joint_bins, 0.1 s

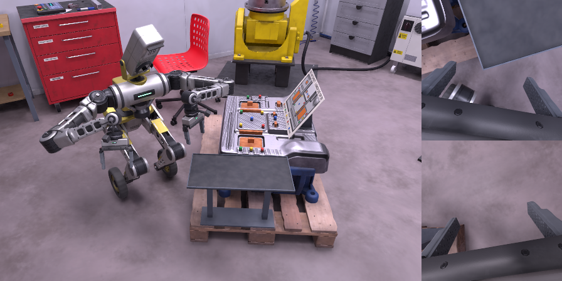R joints 62 64 -51 135 63 -110 89, 388 -283 613, 39 -23 -89, -50 -87 0, 110. L joints 90 38 -79 117 87 -101 99, 395 124 615, 13 5 -99, 36 -93 0, 110. Torso joints 14. Base. Camera 1522 -571 1505, -67 47 -57, 58 82 -1

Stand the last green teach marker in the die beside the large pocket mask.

done
